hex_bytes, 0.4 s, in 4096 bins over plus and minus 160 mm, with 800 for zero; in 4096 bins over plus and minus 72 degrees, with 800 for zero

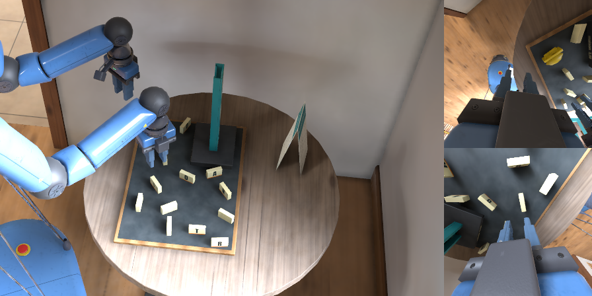R -101 1473 1144, 0 100 -1, -86 -1 -51, 28. L -206 1440 1356, 0 100 -1, 72 -1 -70, 29. Base. Camera 1577, 4 78 63, 100 -5 0

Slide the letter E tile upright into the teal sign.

5BB5F69408057F6A0BB4F7F9800804800800800B20800800800
